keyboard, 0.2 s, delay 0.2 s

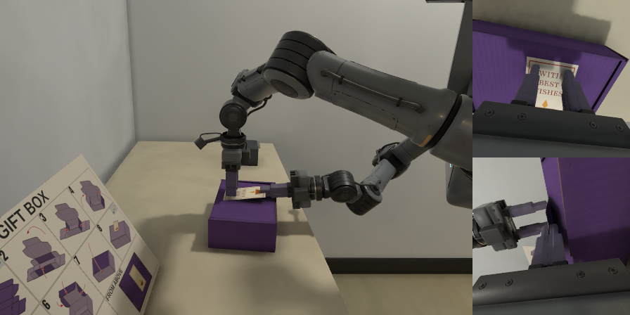R 90 414 916, -99 13 9, 13 99 -2, 0. L 0 411 923, 0 100 0, 8 0 100, 36. Base. Camera 510, 1 33 94, 100 -3 0

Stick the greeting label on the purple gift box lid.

R> x1 L> f1 s1
